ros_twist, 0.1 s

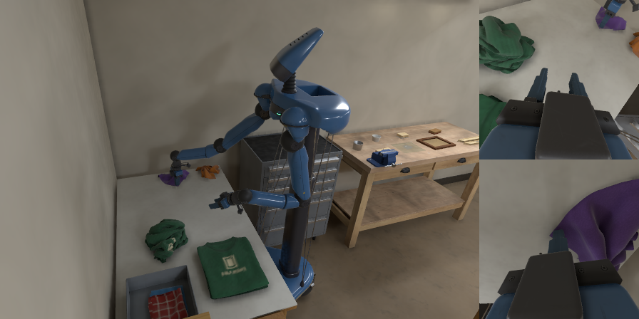R 617 -416 16, 2 -5 -100, 38 -92 5, 0. L 437 75 170, 62 -57 -54, -68 -74 0, 45. Base. Camera 666 1447 1206, -23 -85 -48, -97 24 3

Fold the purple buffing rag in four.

right_twist: {linear: {x: 0.000, y: 0.000, z: -0.008}, angular: {x: 0.00, y: 0.00, z: 0.00}}
right_gripper: {position: 0.003}
left_twist: {linear: {x: 0.000, y: 0.000, z: 0.000}, angular: {x: 0.00, y: 0.00, z: 0.00}}
left_gripper: {position: 0.045}
cmd_vel: {linear: {x: 0.000, y: 0.000}, angular: {z: 0.00}}
